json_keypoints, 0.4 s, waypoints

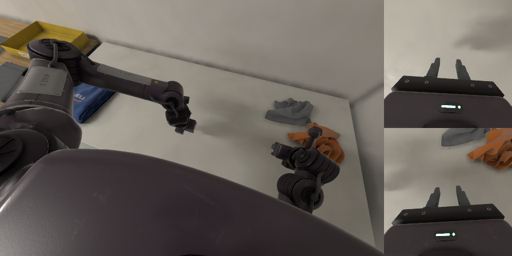R 413 -238 959, 54 0 -84, 0 -100 0, 40. L 413 163 872, 26 0 -97, 0 -100 0, 40. Base. Head 20 62. Camera 115 20 1499, 44 16 -88, 34 -94 0
{"right": {"points": [347.8, -238.7, 1059.9, 413.1, -208.1, 959.5, 413.1, -268.3, 959.2]}, "left": {"points": [381.5, 162.9, 987.9, 412.9, 133.4, 872.0, 413.0, 193.1, 872.2]}, "base": [0.0, 0.0, 0.000], "head": [0.347, 1.084]}

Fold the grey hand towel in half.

{"right": {"points": [348.1, -237.1, 1060.0, 413.5, -207.1, 959.4, 413.5, -267.2, 959.4]}, "left": {"points": [382.1, 164.4, 987.5, 413.1, 134.6, 871.6, 413.2, 194.2, 871.6]}, "base": [32.2, -50.2, -0.002]}
